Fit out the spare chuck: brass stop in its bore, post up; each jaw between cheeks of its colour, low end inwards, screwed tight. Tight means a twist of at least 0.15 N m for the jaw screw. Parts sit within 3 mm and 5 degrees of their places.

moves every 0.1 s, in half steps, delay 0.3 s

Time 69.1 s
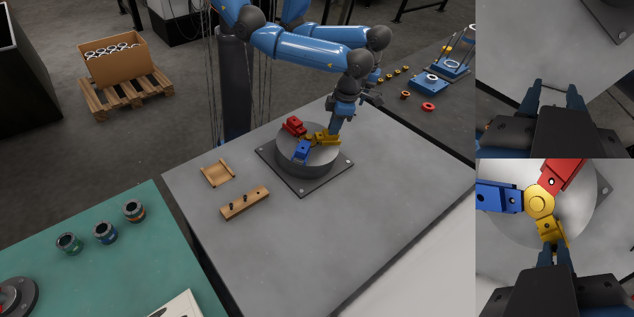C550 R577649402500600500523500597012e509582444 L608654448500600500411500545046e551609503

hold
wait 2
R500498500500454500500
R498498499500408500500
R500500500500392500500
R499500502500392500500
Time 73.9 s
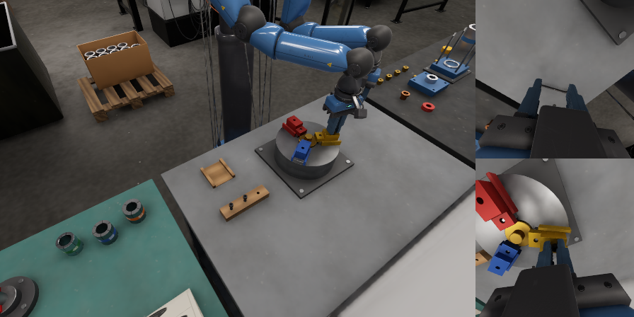C550 R577648402500600500599500514012e508582444 L608654448500600500411500545046e551609503

R498500499500610500500
R498500499500608500500
R498500499500608500500
R498500499500608500500
R498500499500608500500
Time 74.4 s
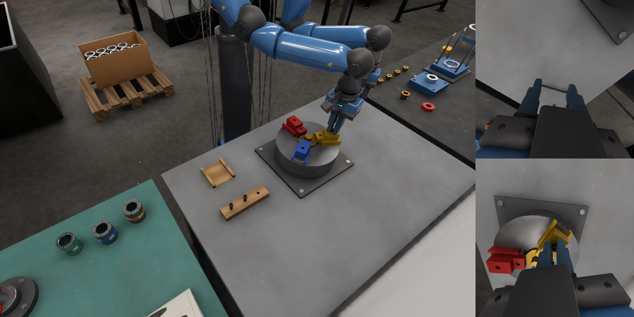C550 R577648402500600500569500428012e509582444 L608654448500600500411500545046e551609503

R498500499500608500500
R498500499500608500500
R498500499500608500500
R498498499500608500500
R498498499500608500500
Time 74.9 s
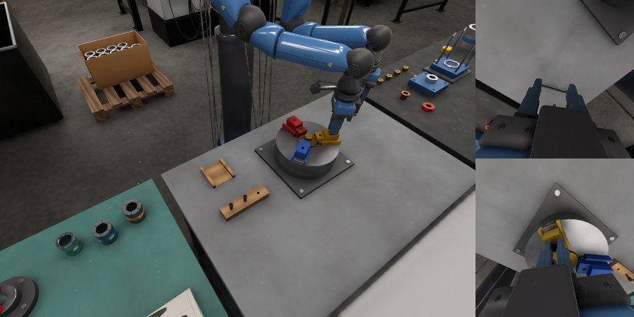C550 R577648402500600500473500404012e509582444 L608654448500600500411500545046e551609503

R498498499500608500500
R498498499500608500500
R498498499500610500500
R500498500500610500500
R500498500500608500500
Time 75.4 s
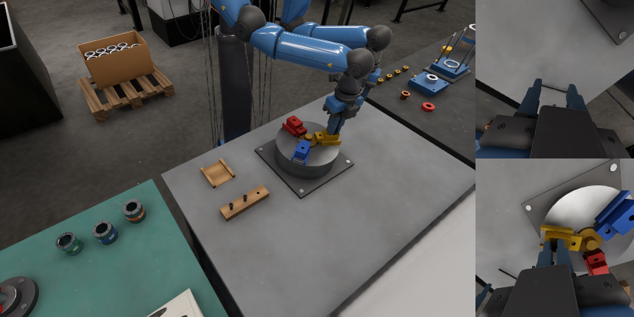C550 R577648402500600500403500474012e509582444 L608654448500600500411500545046e551609503

R500498500500608500500
R500498500500608500500
R500498500500608500500
R498498499500608500500
R498498499500608500500
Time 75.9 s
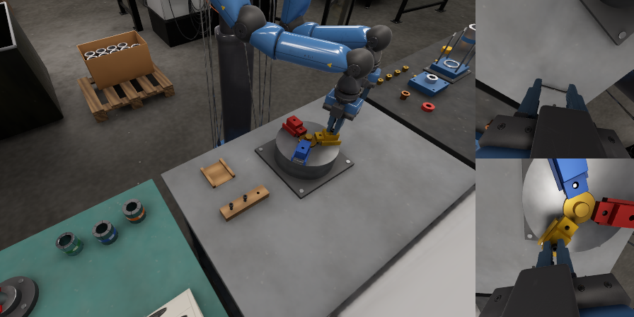C550 R577648402500600500437500578012e508582444 L608654448500600500411500545046e551609503

R500498500500602500510
R500498500500562500509
R500498500500520500500
hold
hold
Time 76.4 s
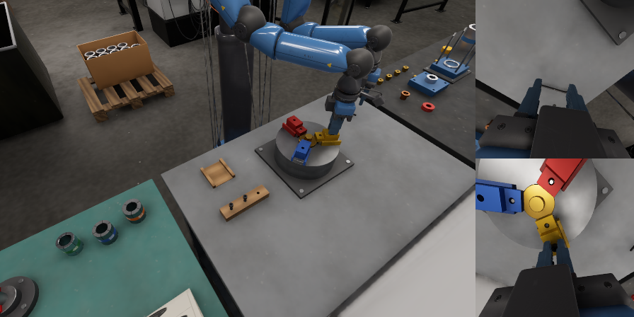C550 R577648402500600500524500597012e508582444 L608654448500600500411500545046e551609503

hold
hold
hold
R497500500500454500500
R497500500500408500500
R500500500500394500500
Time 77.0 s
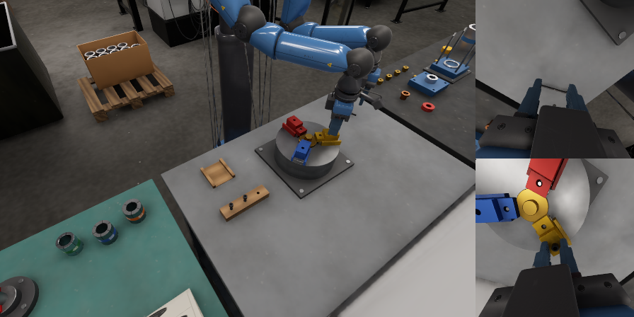C550 R577648402500600500532500595021e508582444 L608654448500600500411500545046e551609503

R500498500500392500500
R500498500500392500500
R500500500500392500500
R500500500500392500500
R500500500500392500500
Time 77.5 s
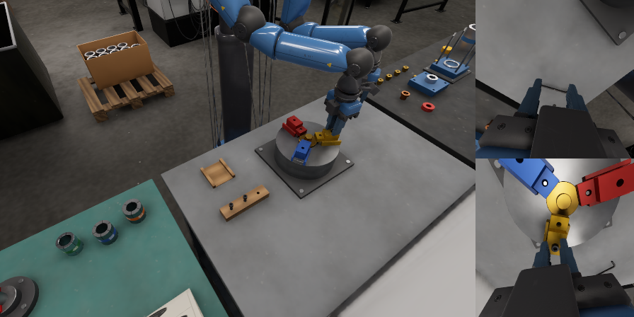C550 R576648402500600500449500586021e508582444 L608654448500600500411500545046e551609503

R500500500500390500500
R500500500500390500500
R499498502500392500500
R499498502500392500500
R500500500500392500500
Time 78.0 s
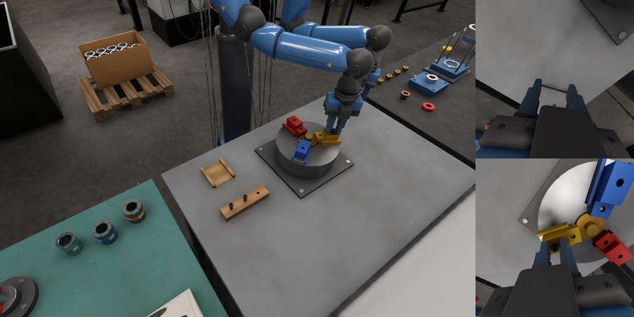C550 R576648402500600500400500498021e508582444 L608654448500600500411500545046e551609503

R500500500500392500500
R500500500500392500500
R500500500500392500500
R500498500500392500500
R500498500500392500500
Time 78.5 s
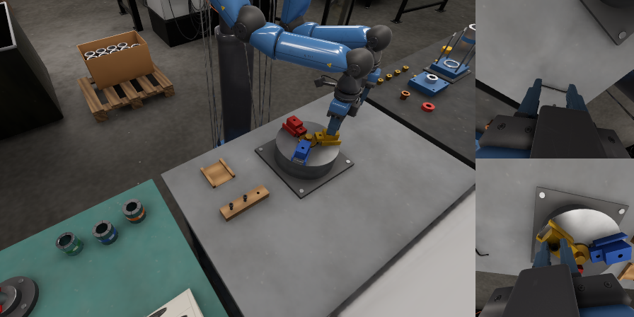C550 R576648402500600500460500408021e508582444 L608654448500600500411500545046e551609503

R500500500498392499500
R499500502498392499500
R499500502500392500500
R500500500500392500500
R500498500500390500500
